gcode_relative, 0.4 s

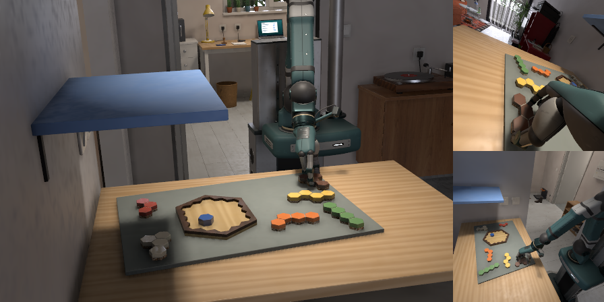R 454 -84 29, 10 18 -98, 86 -52 0, 39, tips 15 9 125, 15 81 126, 6 44 68. Base. Camera 1664 -515 531, -94 15 -31, 17 98 -4

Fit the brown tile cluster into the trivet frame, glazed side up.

G91 G1 X9.9 Y-32.9 Z33.8 A-0.2 B0.1 C-3.7 S22.9
M100 (thumb) 0.1 4.5 -1.4
M100 (index) 0.4 -4.2 -2.1
M100 (middle) 0.0 0.5 -2.7
